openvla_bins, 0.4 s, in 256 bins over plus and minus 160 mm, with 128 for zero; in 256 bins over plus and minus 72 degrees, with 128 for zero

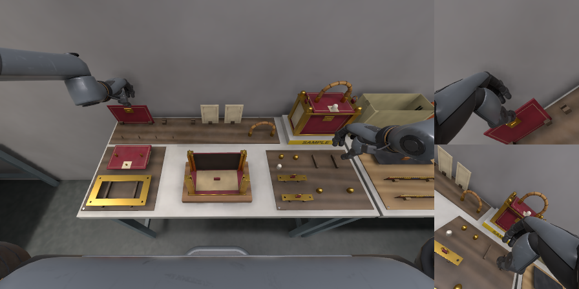R 400 15 570, 0 57 82, -1 -82 57, 32, tips 17 22 123, 26 71 125, 6 71 124, -13 40 66. L -354 -182 716, -1 33 95, 0 95 -33, 26, tips 17 -25 124, 25 -68 125, 6 -68 124, -13 -40 66. Base. Head 0 55. Camera 1404, 0 -57 -82

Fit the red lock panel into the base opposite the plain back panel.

128 128 128 128 128 128 87 128 128 128 128 128 128 128 128 128 128 128 128 127 133 134 128 129 128 70 128 128 128 128 128 128 128 128 128 128 128 128 128 128 128 128 128
